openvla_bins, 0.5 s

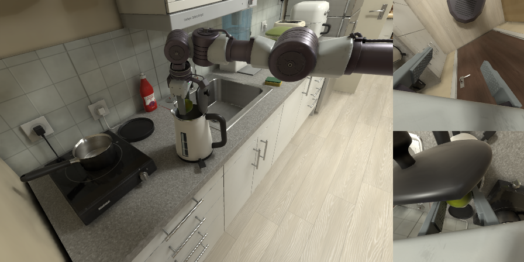R -41 -84 720, 4 66 75, -23 74 -63, 48. L 317 -23 138, 9 79 61, 7 60 -80, 104. Camera 1495, -9 -79 -61

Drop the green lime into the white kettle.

127 120 119 128 128 128 140 128 128 128 128 128 128 255
